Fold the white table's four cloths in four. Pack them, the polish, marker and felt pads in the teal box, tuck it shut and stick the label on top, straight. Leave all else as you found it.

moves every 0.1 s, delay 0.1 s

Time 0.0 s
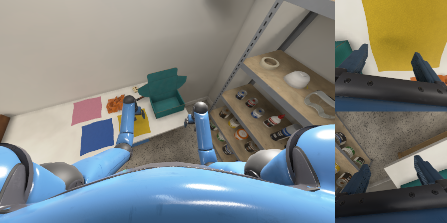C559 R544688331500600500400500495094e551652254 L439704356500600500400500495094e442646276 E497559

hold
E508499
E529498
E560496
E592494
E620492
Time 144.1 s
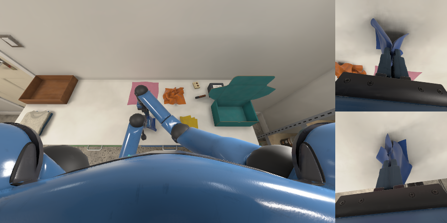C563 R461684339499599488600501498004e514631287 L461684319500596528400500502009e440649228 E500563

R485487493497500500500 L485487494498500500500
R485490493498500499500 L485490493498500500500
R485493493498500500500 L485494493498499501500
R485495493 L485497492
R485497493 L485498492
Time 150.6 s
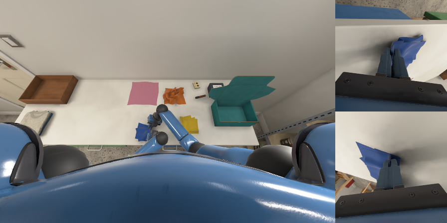C563 R466707322455588484589545498004e538648266 L466707302457586526411455502009e431649235 E500563

R508500500500500502500 L507500500
L504500499
hold
R500500500 L500500500
hold
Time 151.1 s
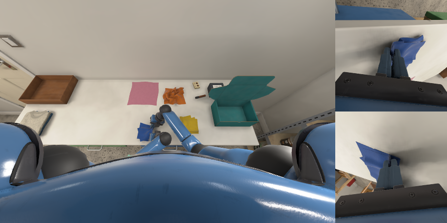C563 R469707321453587483588547498004e540648265 L469707302455586526412453502009e433650237 E500563

hold
hold
R500500500500500500510 L500499500500500501510
R500499500 L500499500500500501505
hold
hold
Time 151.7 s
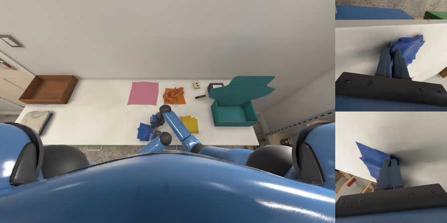C563 R469707322453587483588547498004e540648265 L469707302454585526412452502018e433650237 E500563

hold
hold
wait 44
R500499499500500500513 L501499500500500500513
R501498500 L501498500
R503498500500500498514 L503497500500500498514
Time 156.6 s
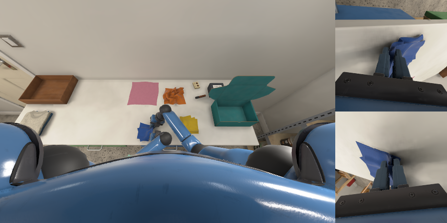C563 R469707321453587483588547498014e540648265 L469707302454585526412452502014e434650237 E500563

R506497500500500496500 L506497500500500496500
R509496500500500495500 L509497499500500495509
R512495500500500494500 L511496499500500494500
R512494499500500494503 L512494500500500494500
R510493500500500494500 L510492500500500494500
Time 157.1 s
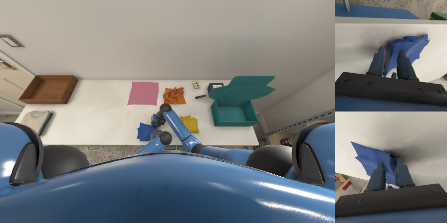C563 R473705321461590484592540498031e540648264 L474705302462589526408460502029e433650237 E500563

R508489501500500491503 L508488499500500491504
R505483503500500487500 L505484497499500487500
R502476506500500485503 L502477494499500485503
R500469509500500484500 L501470491500500484500
R500474507499500487500 L501474491500500488500
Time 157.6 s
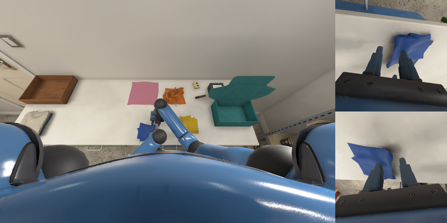C563 R477695323481597484598519498037e536647268 L477695300482595524402481502036e430649233 E500563

R500487503 L500487496500500495500
hold
hold
hold
hold
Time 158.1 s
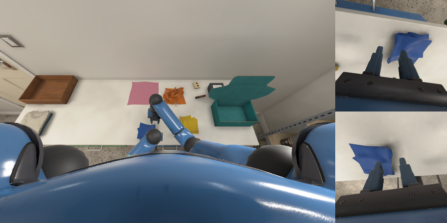C563 R477690325489598483599511498037e531644272 L477690298490596525401489502036e427648228 E500563

R500500500
L499501499
hold
L500500500
hold
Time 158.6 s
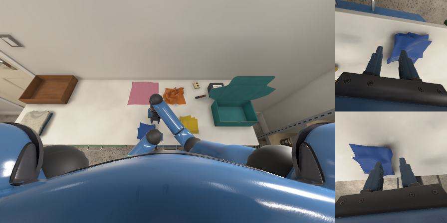C563 R477690325489598483599511498037e532644273 L477691298490596525401489502036e427648228 E500563

hold
hold
B500505500
B501514500
B501525499
B501535499
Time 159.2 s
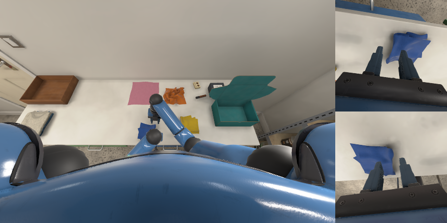C563 R476690325489598483599511498037e530644273 L476690298489596525401489502036e425648229 E500563

B502542499
B502548500
B502551499
B502552499
B503551499
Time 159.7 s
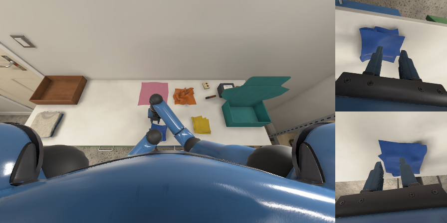C563 R477690325489598483599511498037e532644272 L477691298490596525401489502036e427648228 E500563

B502549499
B502545499
B502539499
B501531500
B501522500
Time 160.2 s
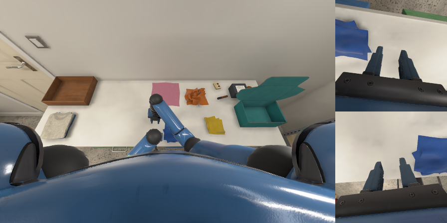C563 R477690325489598483599510498037e533644272 L477691298490596525401489502036e428648228 E500563

B500512500
hold
hold
hold
hold
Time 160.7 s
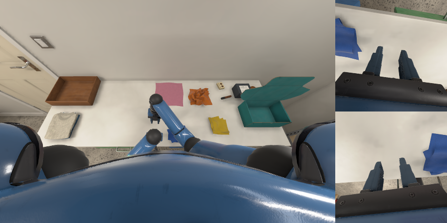C563 R477690325489598483599511498037e532644273 L477690298490596525401489502036e427648228 E500563

hold
hold
hold
hold
hold
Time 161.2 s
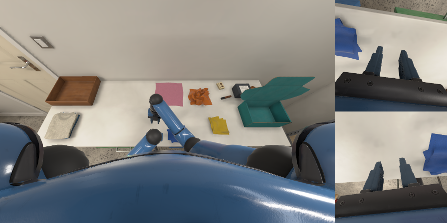C563 R477690325489598483599511498037e532644272 L477691298490596525401489502036e427648228 E500563

R508497512501507499500 L500497509499507500500
R514495525501513499500 L499495519498513500500
R516494530501515499500 L499494524497515500500
R516494530502516498500 L500493525497515500500
R517494529502516498500 L500493526497515500500
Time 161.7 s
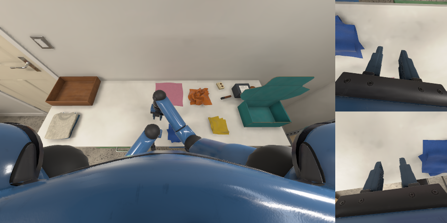C563 R482688333488598486598510482037e533643276 L477689305494597523402489518036e432649230 E500563

R518493528502516499497 L499493526497515500500
R518492527502516499497 L499492526497515500500
R518492527501515498500 L499491527497515500500
R518491528501515498500 L499491529497515500500
R518492527502516498500 L499491531498516500497
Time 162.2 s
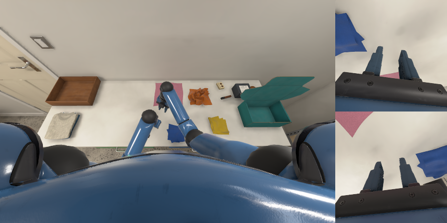C563 R492685349487599492588508454037e534641283 L476685320500598518411492546036e442651241 E500563

R519491527502516498500 L498491532498516501500
R520490526501516498500 L498490532498516502500
R521488526501517498500 L498488534499516503500
R522488526501517499500 L498487537499517503500
R522487526501516499500 L498487538498517502500
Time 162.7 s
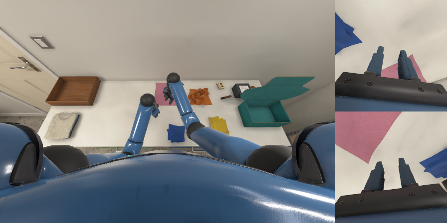C563 R503679364489599498570506429034e536637291 L476679338503599513430492571033e449650259 E500563

R522487525501516498500 L498487539498516502500
R521488525502517498500 L497487540499516502500
R520488525502517498500 L497488539499516502500
R518489523501517498500 L498489538499516503500
R517490523501516498500 L498490538499516503500
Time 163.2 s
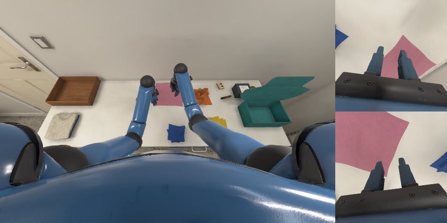C563 R515673378492600504544507410034e539632300 L474672359502600509456493590033e454643282 E500563

R515491522500514499500 L498491538499514501500
R514492521499512499500 L498492537498511501500
R512493521498510498500 L498492536498510501500
R511493520498510498500 L498493536498510501500
R510493519498510498500 L498494536498510500500
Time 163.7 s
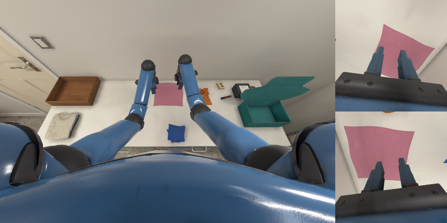C563 R523668390496600504520504402034e540623310 L473668380501600504480496598033e457631302 E500563

R510494519498510498500 L498494536498510500500
R508495519498510499500 L498494536499510501500
R507496517499509499500 L499495533499509501500
R504497510499506499500 L499497520499506500500
R501498503 L499499506500502500500
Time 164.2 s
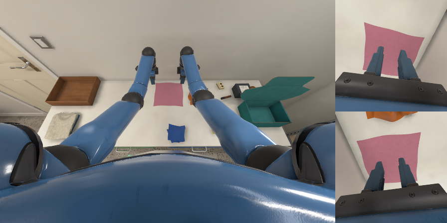C563 R528665401500600500500500400034e541607322 L473665401500600500500500600033e458607323 E500563

L500500499
hold
R500499499
hold
R500502500 L500502500
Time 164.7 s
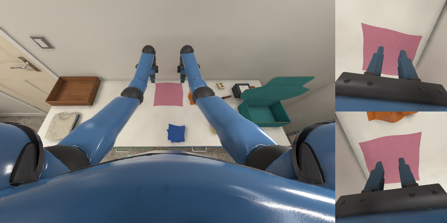C563 R528665401500600500499500400034e541607323 L473665402500600500501500600033e459607323 E500563

R500507500e500508499 L500507500e500507500
R500513500e500516499 L500513500e500515500
R500519500e500522499 L500519500e500521500
R500524500e500523500 L500524500e500522500
R500528500e500522499 L500528500e500522500
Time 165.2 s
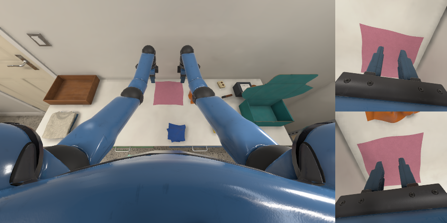C563 R528665401500600500499500400034e541607322 L473665402500600500501500600033e459607323 E500563

R500526500e500522500 L500525500e500521500
R500521500e500522500 L500521500e500522500
R500519499e500522499 L500520499e500522500
R500520499e500521499 L500520499e500521500
R500520500e500521500 L500519499e500520500
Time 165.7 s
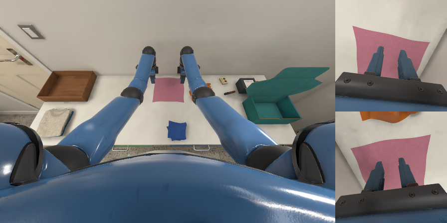C563 R528667401500600500499500400034e541607322 L473667402500600500501500600033e459607323 E500563

R500520500e500521500 L500520500e500521500
R500519500e500522500 L500520500e500521500
R500516500e500522499 L500516500e500521500
R500509500e500516500 L500508500e500514500
hold
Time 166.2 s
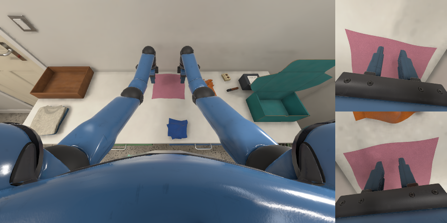C563 R529666401500600500499500400034e541607322 L473666402500600500501500600033e459607323 E500563

hold
hold
L500501499
hold
R501505501 L500506501
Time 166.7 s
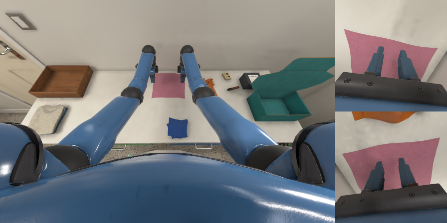C563 R529665401500600500499500400034e541607323 L473665402500600500501500600033e459607323 E500563

R504515502 L502516502
R507522502 L503522503
R507523503 L503523503
R505520503501500500500 L503520503
R503515502 L502515502
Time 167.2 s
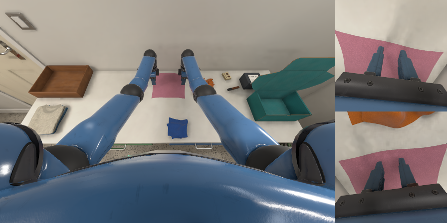C563 R531673402500600499499499400034e542604324 L473673403500600500501500600033e459603325 E500563

R502511500 L501511500
R501507500 L500508499
R501506500 L500505500
R500505500 L500505500e502477509
R500504500 L500503500e502478508
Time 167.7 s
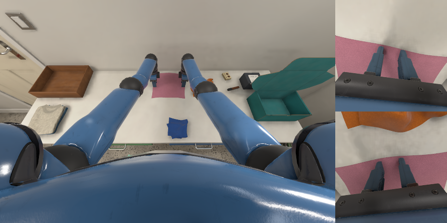C563 R532680403500600500499500400034e542601326 L474680403500600500501500600033e460593330 E500563

R500503500500500500497 L500503499500500500497e500496501
R500503500500500500496 L500504499500500500496e500508497
R500503500500500500508 L500504499500500500509e500508498
hold
hold
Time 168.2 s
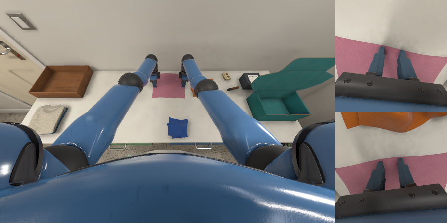C563 R532680403500600501499501400030e542600327 L474680404500600500501500600029e460593330 E500563

hold
hold
hold
R500503500499500500496 L500504500500500500495
hold
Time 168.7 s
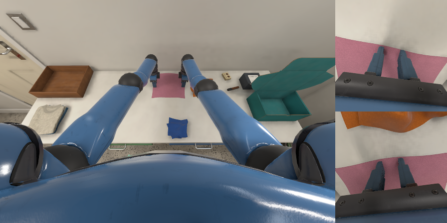C563 R532680404500600500499500400032e542599327 L474680404500600500501500600032e460593330 E500563

R500503500500500500500
hold
hold
hold
R500503500500500500496 L500504500500500500496
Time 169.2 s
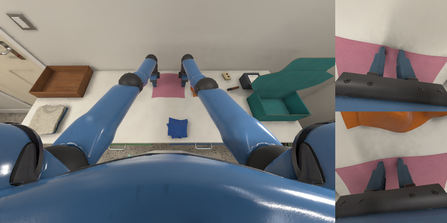C563 R532680404500600500499500400028e542598328 L474680404500600500501500600027e460593330 E500563

hold
hold
hold
R500503500500500500495 L500504500500500500496
hold
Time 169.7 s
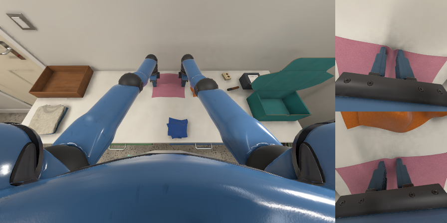C563 R532680404500600500499500400019e542599328 L474680404500600501501499600020e460593330 E500563

hold
hold
R500503500499500500496 L500504499499500500496
hold
hold
hold
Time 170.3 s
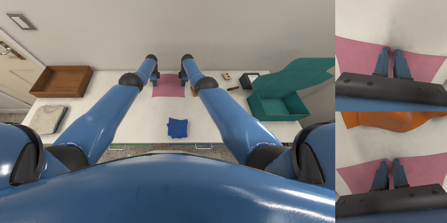C563 R532680403500600500499500400016e542597328 L474680404500600501501499600016e460593330 E500563

R500503500500500500496 L499504500500500500495
hold
hold
hold
R500503500500500500497 L500504499500500500497
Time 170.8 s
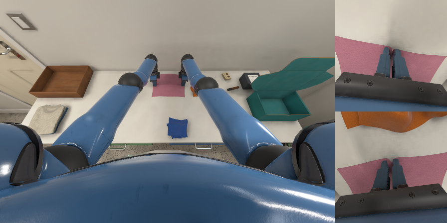C563 R532680404500600500499500400012e542597328 L474680404500600501501499600011e460593330 E500563

hold
hold
hold
R500503500500500500497 L499504499500500500497
hold
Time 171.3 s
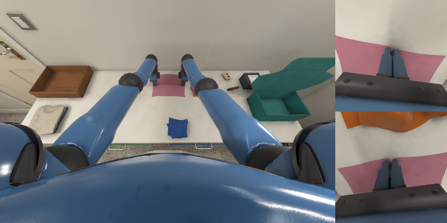C563 R532680404500600500499500400002e542598328 L474680404500600501501499600002e460593330 E500563

R500503499500500500505 L499504499500500500505e500502501
hold
hold
R500503500499500500500 L500504499499500500495
R500503500499500500495e500497501
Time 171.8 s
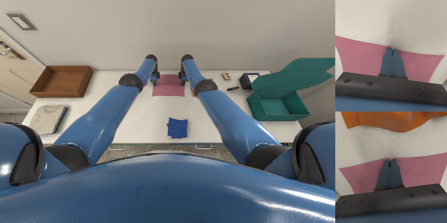C563 R532680404500600501499501400004e542600327 L474680404500600501501499600004e460594330 E500563

Re501503499
hold
hold
hold
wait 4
R500497499500500500500 L500497500500500500500e498523490
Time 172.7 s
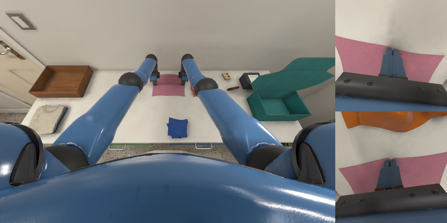C563 R532680404500600500499500400002e542598328 L474680404500600500501500600002e460593330 E500563

R500490499501500500500 L500491500501500500500
R500484500502500500500 L500485500502500500500
R500482498502500500500 L500481498
R500481497502500500500 L499481497502500500500
R500482498 L500482498
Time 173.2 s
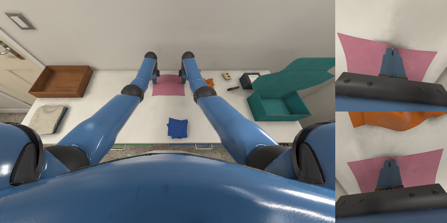C563 R532674403500600503499503400002e542608322 L474674403500600502501498600002e459605324 E500563

R500483499501500500500 L500483498501500500500
R500482499502500500500 L500482499502500500500
R500481497502500500500 L500481498502500500500
R500478496503500500500 L500478496503500500500
R500476495503500500500 L500477494503500500500
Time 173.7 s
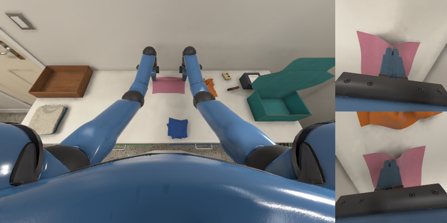C563 R532664402500600506499506400002e543612319 L474664402500600506501494600002e459611320 E500563

R500476494503500500500 L500476494503500500500
R500477493503500500500 L500477493503500501500
R500479492503500500500 L500479492504500501500
R500484491503500500500 L500483492503500500500
R500487491503500500500 L500487491503500500500
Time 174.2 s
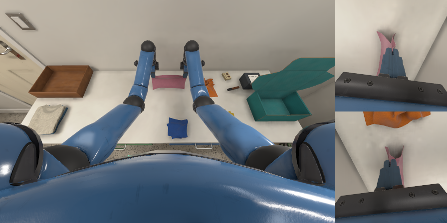C563 R532650398500599513499513401002e543618315 L474650398500599514501486599002e459617316 E500563

R500492490503500500500 L500492490503500500500
R500495489503500500500 L500495489502500500500
R500497488502500500500 L500497488502500500500
R500497487502500500500 L500497487502500500500
R500498486502500500500 L500498486502500500500
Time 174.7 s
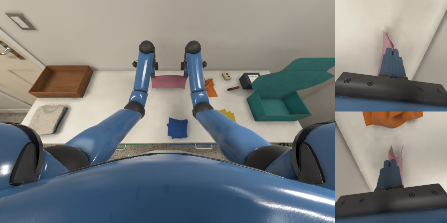C563 R532647393500598518499518402002e543623311 L474647393500598518501482598002e459622311 E500563

R500498485502500500500 L500498485503500500500
R500498484502500500500 L500499484
R500499484502500500500 L500499484502500500500
R500499490 L500499490
L500500496
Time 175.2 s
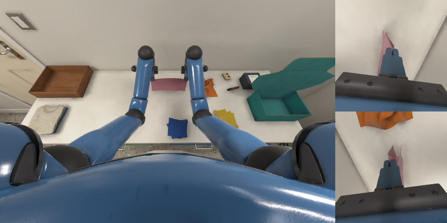C563 R532646384500597522499522403002e543630303 L474646384500597523501477597002e458629304 E500563

R500500500
hold
hold
hold
L500498499
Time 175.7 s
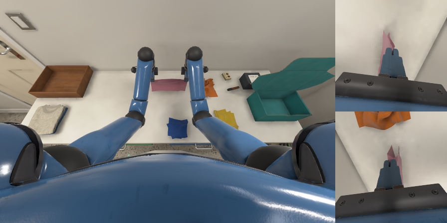C563 R532646384500598522499522402002e543630303 L474646384500597522501478597002e458629304 E500563

hold
hold
hold
hold
hold
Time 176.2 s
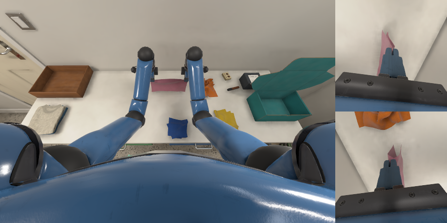C563 R532646384500598522499522402002e543630303 L474646384500597523501477597002e458629304 E500563

R500504498501500500500 L500504499
R500508497 L500508498501500500500
R500510496501500500500 L500510496
R500509496 L500509495501500500500
R500510494501500500500 L500510494
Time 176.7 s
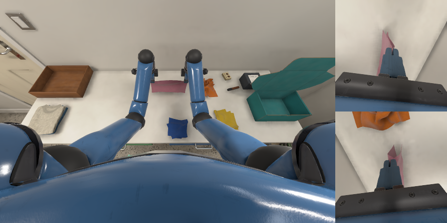C563 R532649383500597523499523403002e543632301 L474649383500597523501477597002e458631302 E500563

R500510493 L500510493501500500500
R500511492502500500500 L500510493502500500500
R500511491 L500511491502500500500
R500511489502500500500 L500511488502500500500
R500510487503500500500 L500511487502500500500
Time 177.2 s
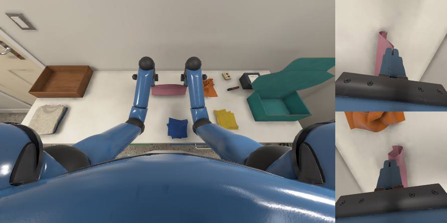C563 R532655379500597525499525403002e544636295 L474655379500597526501474597002e457636296 E500563

R500511485503500500500 L500511485503500500500
R500511484502500500500 L500511484
R500512483502500500500 L500511483502500500500
R501512483502500500500 L500511483502500500500
R501511483502500500500 L500511483502500500500
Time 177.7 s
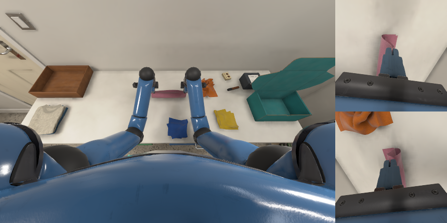C563 R532661371500595530499530405002e545642284 L474661371500595530501470595002e455642285 E500563

R500511484502500500500 L500511484503500500500
R500512484503500500500 L500512484503500500500
R500512484504500500500 L500513484503500500500
R500513484503500500500 L500513484503500500500
R500513484503500500500 L500513484503500500500
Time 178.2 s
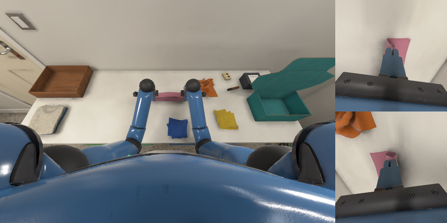C563 R532668362500594535499535406002e547647271 L474668362500594535501465594002e453647273 E500563

R500512484504500500500 L500513484504500500500
R500511485504500500500 L500511484504500500500
R500510485503500500500 L500509485503500500500
R500507486503500500500 L500507487503500500500
R500505488503500500500 L500506488503500500500
